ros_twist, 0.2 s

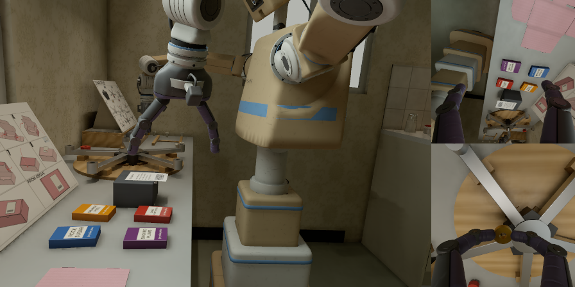R 469 -394 898, -1 0 -100, 6 100 0, 22, tips 0 -20 129, 0 19 130. L 290 392 1018, 9 -30 -95, 96 28 0, 126, tips 0 75 146, 0 -74 147. Base. Camera 260 897 1125, -8 -98 -19, -100 7 6

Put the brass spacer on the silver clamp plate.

right_twist: {linear: {x: 0.142, y: 0.186, z: -0.029}, angular: {x: 0.01, y: 0.00, z: 0.18}}
right_gripper: {position: 0.007}
right_thumb: {thumb_x: 0.000, thumb_y: 0.000, thumb_z: 0.000}
right_index: {index_x: 0.000, index_y: 0.000, index_z: 0.000}
left_twist: {linear: {x: 0.001, y: 0.002, z: -0.001}, angular: {x: 0.00, y: 0.00, z: 0.00}}
left_gripper: {position: 0.126}
left_thumb: {thumb_x: 0.000, thumb_y: 0.000, thumb_z: 0.000}
left_index: {index_x: 0.000, index_y: 0.000, index_z: 0.000}
cmd_vel: {linear: {x: 0.000, y: 0.000}, angular: {z: 0.00}}
